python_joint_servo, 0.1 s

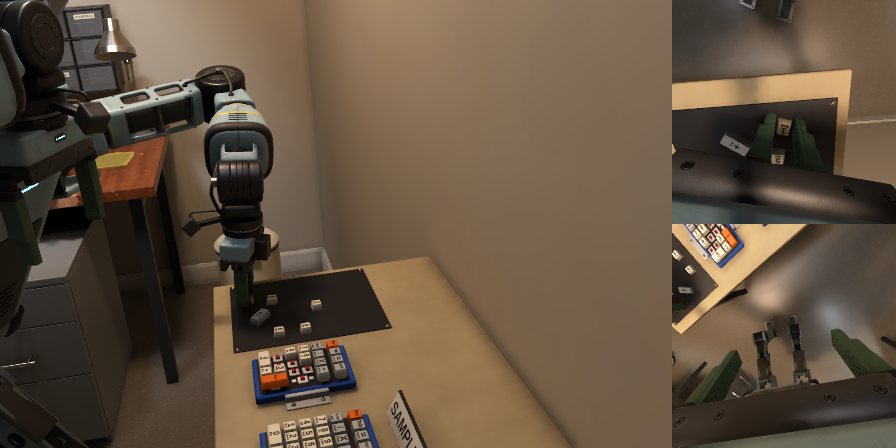R joints 150 32 -81 118 -56 98 -89, 351 -101 282, 0 0 -100, 0 -100 0, 110. L joints 130 50 -111 122 -87 76 -106, 416 217 16, -9 -2 -100, -9 100 -1, 22. Torso joints 350. Base. Camera 801 -652 546, -22 89 -40, 98 21 -6
right.servo_j([2.623, 0.557, -1.414, 2.067, -0.981, 1.718, -1.552])
right.gripper.move(0.110)
left.servo_j([2.270, 0.879, -1.940, 2.121, -1.525, 1.320, -1.842])
left.gripper.move(0.022)
torso.move(0.350)
base.move(0.000, 0.000, 0.000)

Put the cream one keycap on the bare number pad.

left.servo_j([2.269, 0.879, -1.940, 2.120, -1.525, 1.320, -1.843])
left.gripper.move(0.014)
